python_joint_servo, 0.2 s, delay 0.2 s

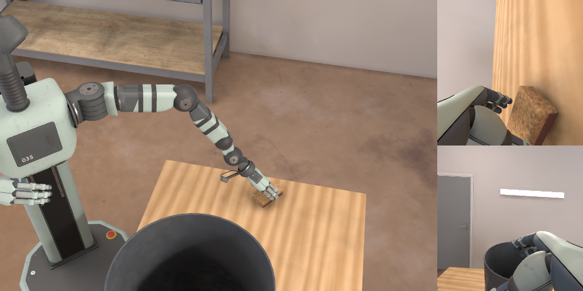R joints 145 48 63 95 12 -36 -7, 488 -60 643, -15 79 -59, 86 40 32, 81, tips 13 -10 103, 18 89 104, 3 90 105, -11 90 102. L joints 93 67 9 65 -13 15 -70, 410 686 38, -1 46 -89, -99 -15 -6, 75, tips 13 4 105, 18 -82 106, 3 -85 106, -10 -84 102. Torso joints 747. Camera 1346 -90 1552, -59 36 -72, 53 85 -1
right.servo_j([2.537, 0.835, 1.108, 1.653, 0.214, -0.626, -0.127])
right.gripper.move(0.081)
right.move_thumb(0.013, -0.010, 0.103)
right.move_index(0.018, 0.089, 0.104)
right.move_middle(0.003, 0.090, 0.105)
right.move_ring(-0.011, 0.090, 0.102)
left.servo_j([1.615, 1.172, 0.160, 1.128, -0.232, 0.261, -1.223])
left.gripper.move(0.075)
left.move_thumb(0.013, 0.004, 0.105)
left.move_index(0.018, -0.082, 0.106)
left.move_middle(0.003, -0.085, 0.106)
left.move_ring(-0.010, -0.084, 0.102)
torso.move(0.747)

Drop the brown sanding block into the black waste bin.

right.servo_j([2.538, 0.836, 1.108, 1.654, 0.214, -0.626, -0.127])
left.servo_j([1.420, 1.114, 0.226, 0.998, -0.284, 0.245, -1.122])
left.gripper.move(0.067)
left.move_thumb(0.013, -0.003, 0.105)
left.move_index(0.018, -0.087, 0.105)
left.move_middle(0.003, -0.077, 0.106)
left.move_ring(-0.010, -0.075, 0.102)
